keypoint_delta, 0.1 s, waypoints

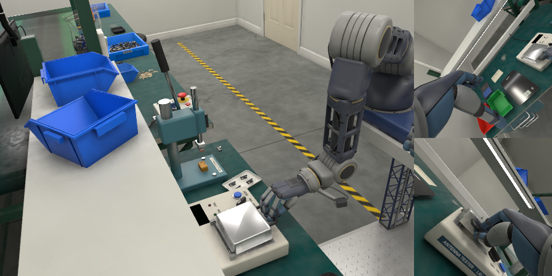R 98 652 656, -56 79 -22, -74 -61 -28, 0, tips 14 35 104, 19 43 106, 4 41 104, -11 46 101. L 314 313 453, 0 100 0, 93 0 36, 81, tips 13 10 103, 18 -89 104, 3 -89 105, -11 -90 102. Camera 1482, -5 53 85, 100 9 0

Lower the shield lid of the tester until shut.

R509520503494497499495496499t503517492i497484494m500496498r500499500 L500500500
